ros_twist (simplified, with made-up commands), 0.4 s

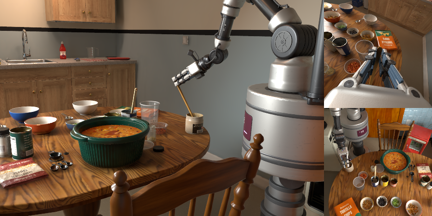R 470 -420 254, 75 -36 -55, -44 -90 -2, 15. Camera 292 1090 483, 16 -96 -24, -98 -17 2

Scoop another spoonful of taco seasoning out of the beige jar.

twist: {linear: {x: -0.115, y: -0.052, z: 0.049}, angular: {x: 0.14, y: -0.62, z: -0.24}}
gripper: {position: 0.000}
